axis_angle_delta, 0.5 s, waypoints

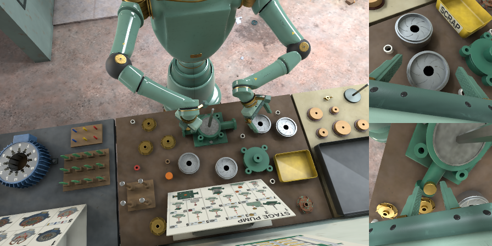R 534 -95 78, 0 -1 -100, 73 68 0, 39. L 547 251 61, 50 51 -71, 71 -71 -1, 110. Base. Camera 896 -145 1078, -36 3 -93, 14 99 -2

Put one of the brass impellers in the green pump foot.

right position: 0.0 -4.7 3.8; rotation: 0.28 -0.88 0.39 0.1
base: 0.0 0.0 0.0
